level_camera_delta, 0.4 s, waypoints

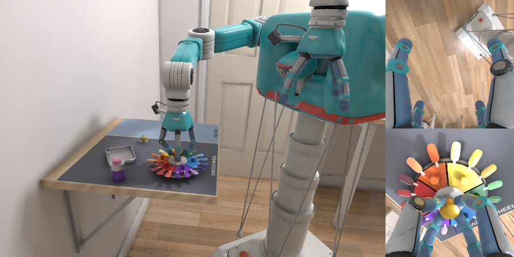R -33 326 623, 0 100 0, 100 0 7, 22, tips 0 -17 123, 17 0 123, 0 18 122, -18 0 123. L 245 118 492, 0 100 1, -41 0 91, 126, tips 0 73 123, 73 0 123, 0 -73 123, -73 0 123. Base. Camera 383, 1 38 93, 100 -3 0

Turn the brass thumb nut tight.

R500499499501611500485t500514492i482501490m501482491r520501489 L500500500 B500500500
